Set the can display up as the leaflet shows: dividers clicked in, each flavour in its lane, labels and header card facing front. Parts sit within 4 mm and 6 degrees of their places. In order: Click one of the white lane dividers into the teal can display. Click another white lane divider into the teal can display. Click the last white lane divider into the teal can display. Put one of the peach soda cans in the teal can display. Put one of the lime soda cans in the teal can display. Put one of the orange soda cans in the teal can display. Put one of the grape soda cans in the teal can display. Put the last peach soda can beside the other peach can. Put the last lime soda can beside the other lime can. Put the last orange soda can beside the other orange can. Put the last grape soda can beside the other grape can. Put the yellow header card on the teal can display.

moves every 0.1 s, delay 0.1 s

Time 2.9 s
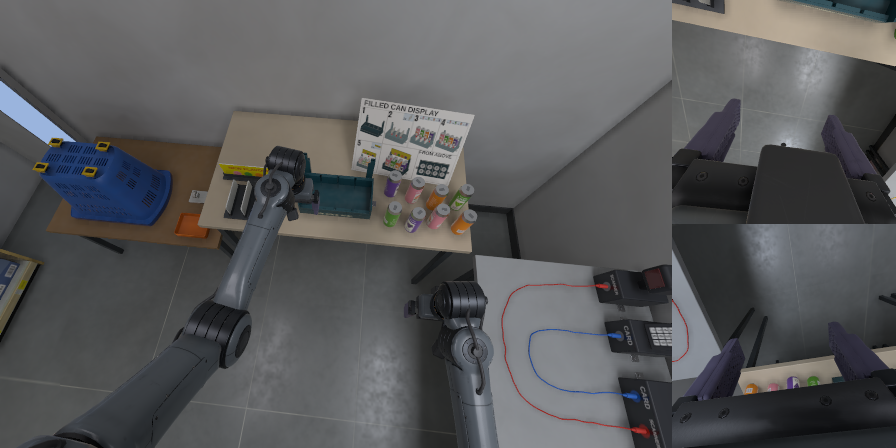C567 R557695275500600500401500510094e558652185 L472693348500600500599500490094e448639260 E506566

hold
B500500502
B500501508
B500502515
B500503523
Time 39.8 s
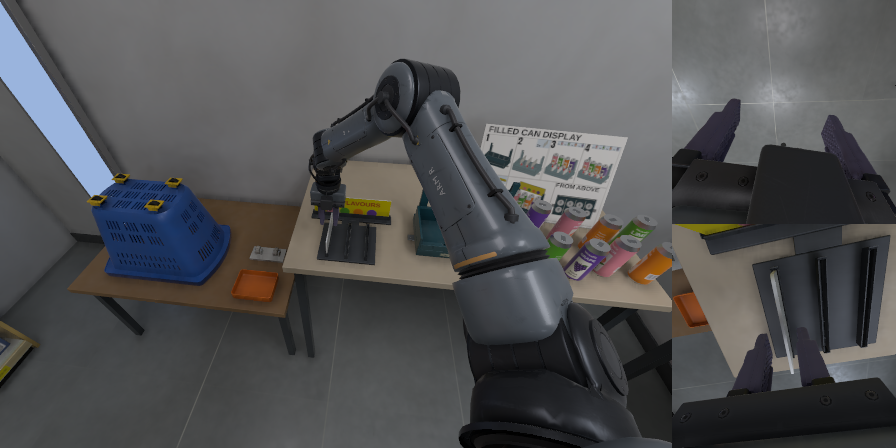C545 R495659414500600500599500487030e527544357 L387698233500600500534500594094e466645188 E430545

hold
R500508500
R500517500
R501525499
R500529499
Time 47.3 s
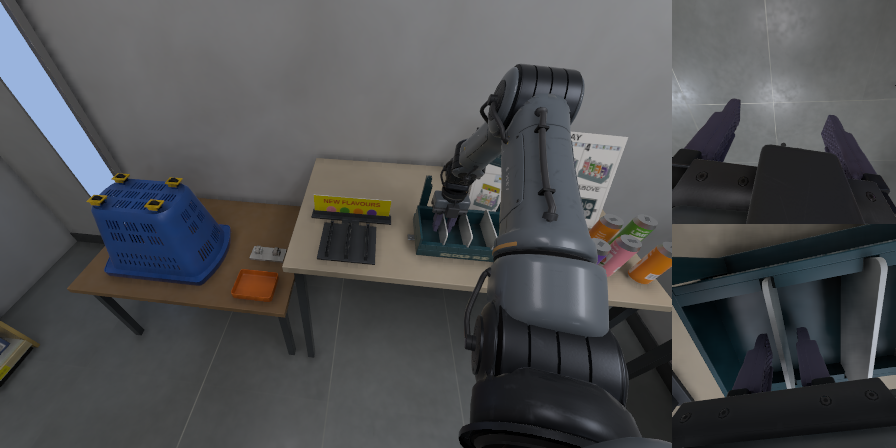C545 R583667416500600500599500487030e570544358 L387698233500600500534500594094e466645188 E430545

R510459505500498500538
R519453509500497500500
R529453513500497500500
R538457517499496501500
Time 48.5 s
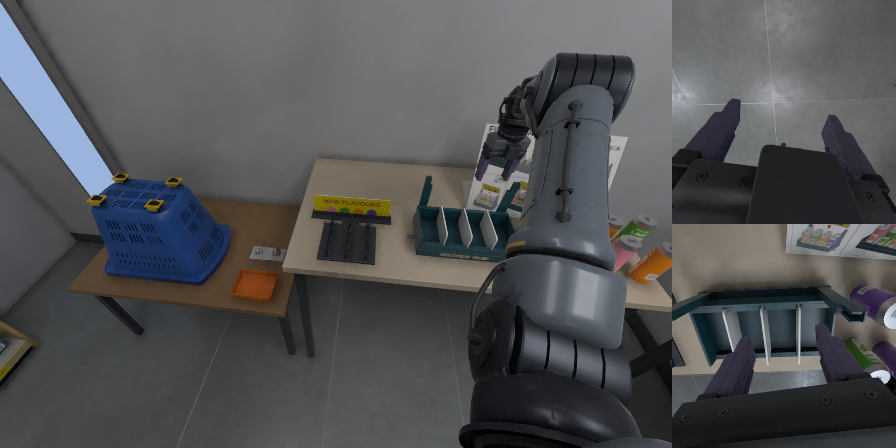C545 R613629429500600499600500501068e579540352 L387698233500600500534500594094e466645188 E430545

hold
B499500500
B492498497
B480493493
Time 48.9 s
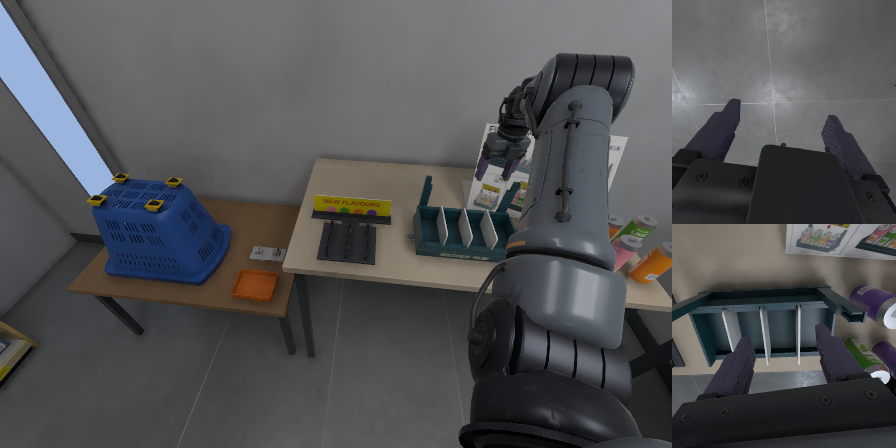C545 R613629429500600499600500501068e579540352 L387698233500600500534500594094e466645188 E430545

R503499500 B466490488
B454488484
B446487482
B444486481
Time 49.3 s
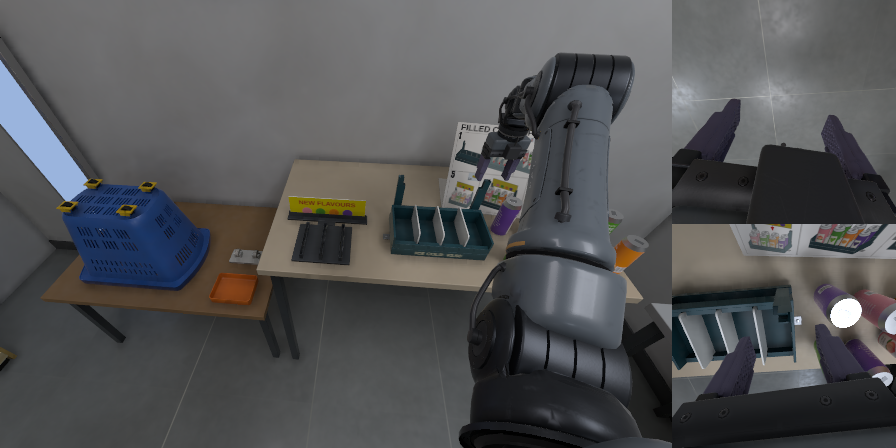C545 R613629429500600499600500501068e575540353 L387698233500600500534500594094e463645188 E430545

B446486481
B452486483
B461488487
B474492491
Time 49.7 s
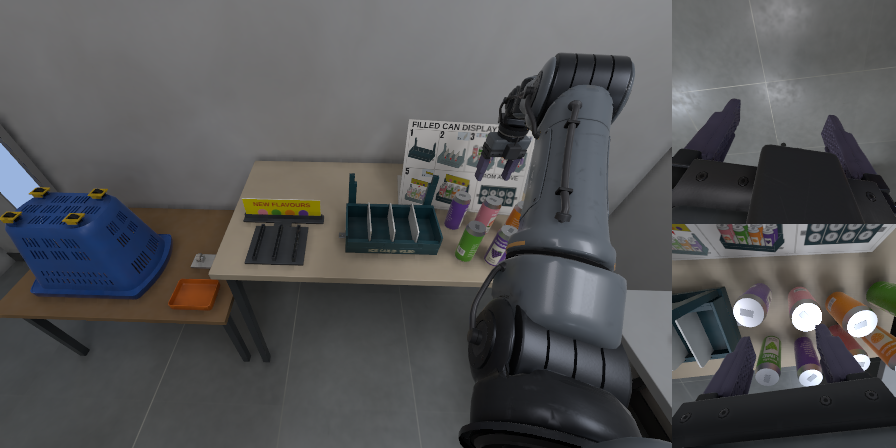C545 R613629429500600499600500501068e575540353 L387698233500600500534500594094e463645188 E430545

B488496496
hold
hold
hold
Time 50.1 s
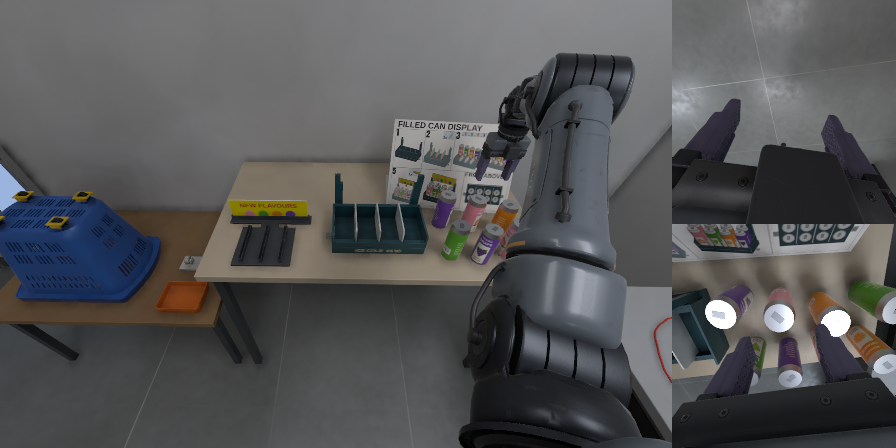C545 R613629429500600499600500501068e579540352 L387698233500600500534500594094e466645188 E430545

hold
hold
hold
hold
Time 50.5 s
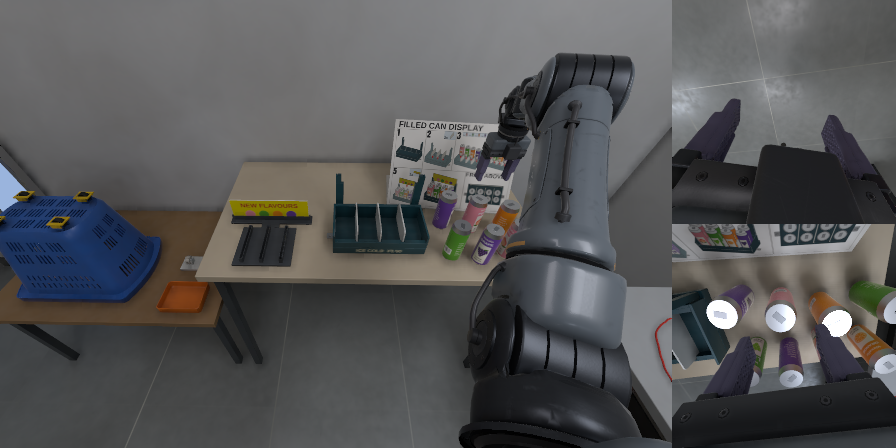C545 R613629429500600499600500501068e579540352 L387698233500600500534500594094e466645188 E430545

hold
R498505499500498500500
R495513497501497500500
R495525497
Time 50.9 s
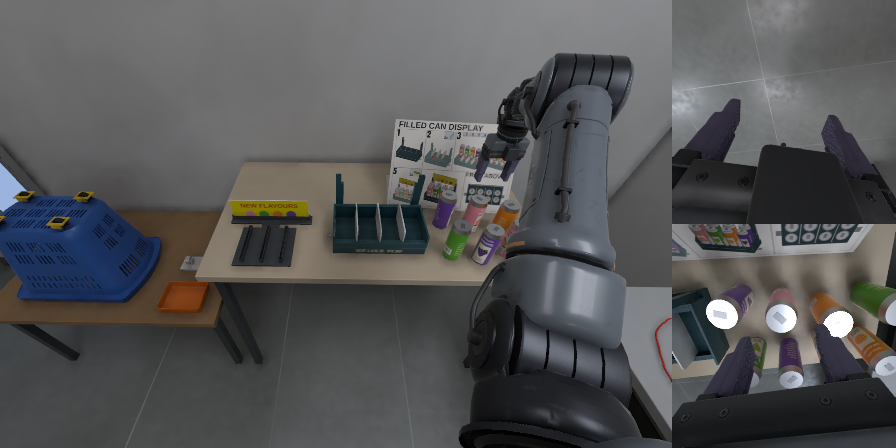C545 R612630428500600499600500503068e579540352 L387698233500600500534500594094e466645188 E430545

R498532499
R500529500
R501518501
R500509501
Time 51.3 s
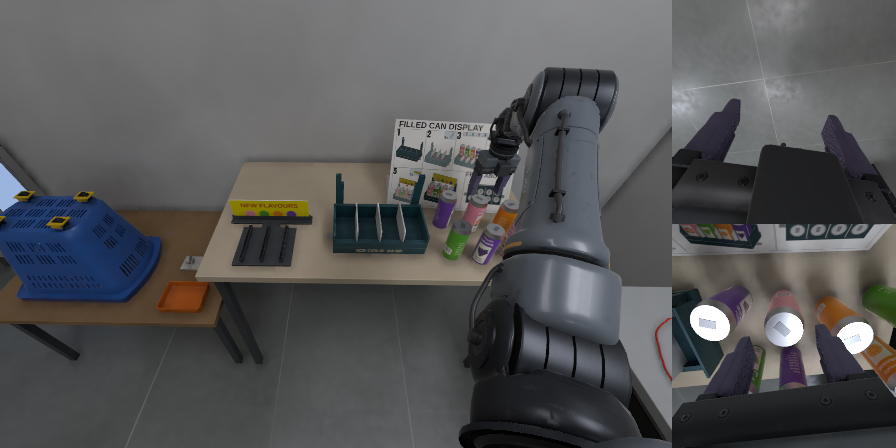C545 R611642428500600500600500504068e579545355 L387698233500600500534500594094e466645188 E430545

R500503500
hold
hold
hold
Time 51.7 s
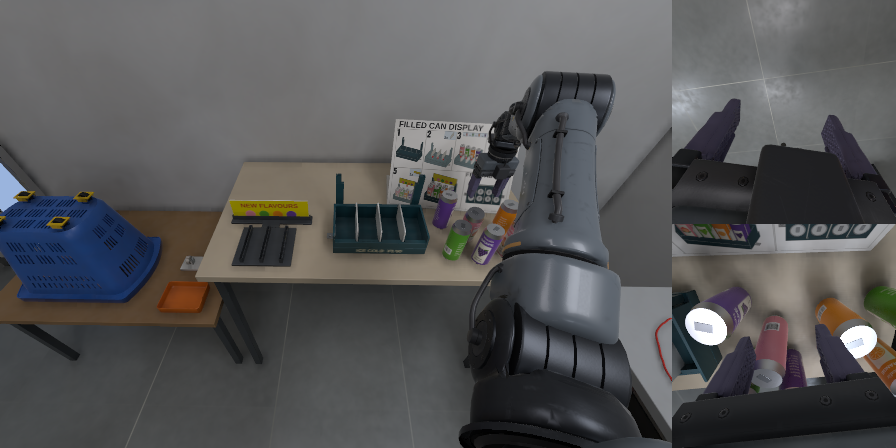C545 R612644428500600500600500504068e579546355 L387698233500600500534500594094e466645188 E430545

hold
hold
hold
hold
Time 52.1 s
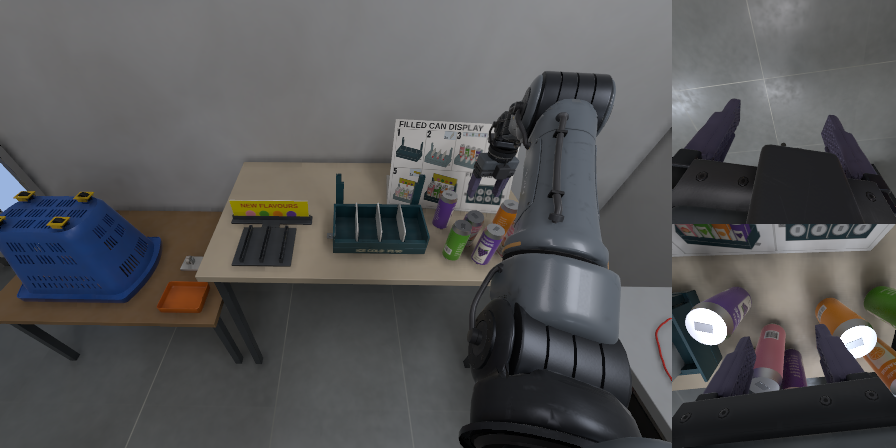C545 R611644428500600500600500504068e579546355 L387698233500600500534500594094e466645188 E430545

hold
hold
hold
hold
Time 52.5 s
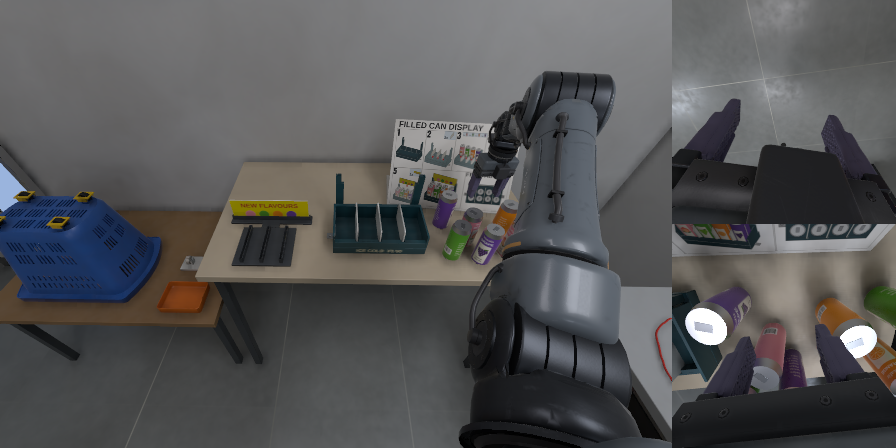C545 R612644428500600500600500504068e579546355 L387698233500600500534500594094e466645188 E430545

hold
R498498496
R496496492
R493495488500499500500
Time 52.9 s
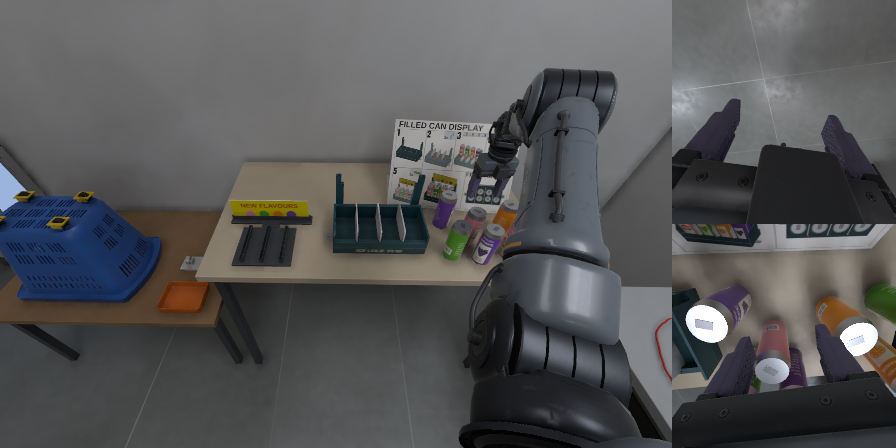C545 R611643427500600500600500504068e579545355 L387698233500600500534500594094e466645188 E430545

R491496485
R494501489
R498506495
R500506498
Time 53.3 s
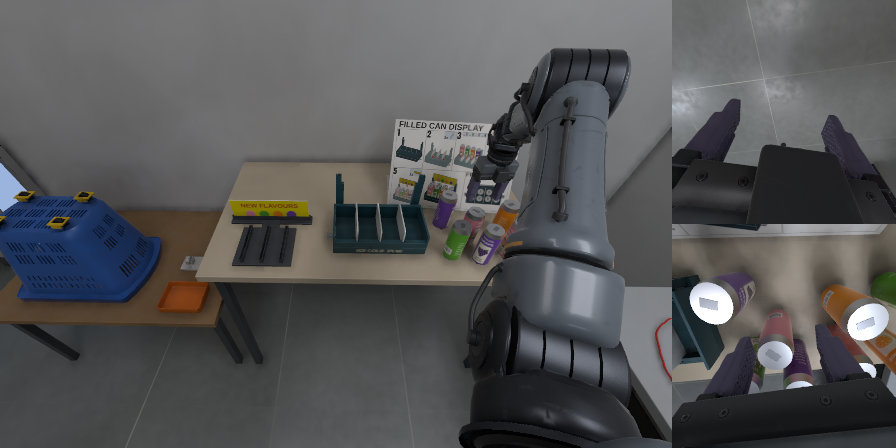C545 R608643422500600500600500505068e577538353 L387698233500600500534500594094e466645188 E430545

R500502500
hold
hold
R497498495500498500500
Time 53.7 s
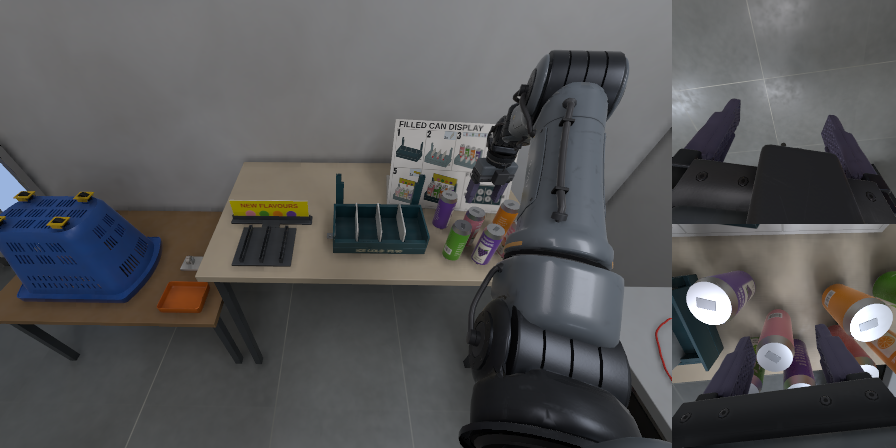C545 R608644422500600500600500505068e577539353 L387698233500600500534500594094e466645188 E430545

R495496489500496500500
R492494484500494500500
R490495481500493500500
R492501486500494500500
